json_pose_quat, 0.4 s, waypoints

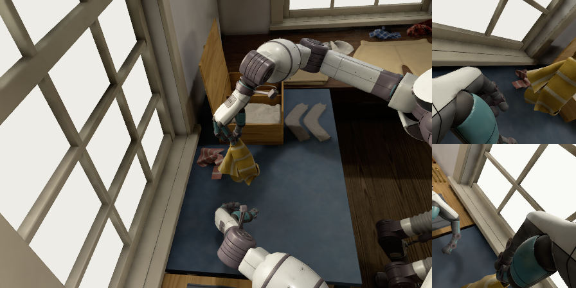R 787 20 375, -1 0 -100, 87 50 -1, 0, tips 20 48 153, 31 60 154, 6 62 154. L 745 178 200, -45 -73 -51, -89 36 26, 50, tips 21 -23 153, 30 -93 154, 6 -93 155. Base. Camera 633 882 1156, 18 -72 -67, -98 -14 -11
{"right": {"position": [0.787, 0.020, 0.375], "rotation": [0.006, -0.499, -0.866, 0.003], "gripper": 0.000, "thumb": [0.020, 0.048, 0.153], "index": [0.031, 0.060, 0.154], "middle": [0.006, 0.062, 0.154]}, "left": {"position": [0.745, 0.178, 0.200], "rotation": [0.464, 0.537, -0.683, 0.173], "gripper": 0.050, "thumb": [0.021, -0.023, 0.153], "index": [0.030, -0.093, 0.154], "middle": [0.006, -0.093, 0.155]}, "base": [0.000, 0.000, 0.000]}

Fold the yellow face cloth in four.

{"right": {"thumb": [0.025, 0.076, 0.142], "index": [0.029, 0.043, 0.146], "middle": [0.007, 0.054, 0.149]}, "left": {"position": [0.763, 0.118, 0.200], "rotation": [0.566, 0.552, -0.583, 0.189], "thumb": [0.022, -0.022, 0.153], "index": [0.030, -0.092, 0.154]}}
